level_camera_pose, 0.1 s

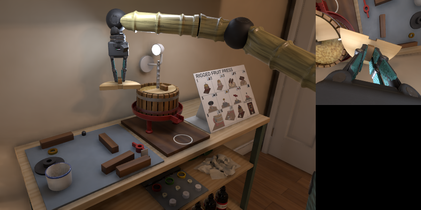R -159 261 962, 2 100 -8, -98 0 -22, 18. Camera 1274, 1 37 93, 100 -3 0
R460565490502600492402500478018

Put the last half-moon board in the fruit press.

R463563496503600492407500464009
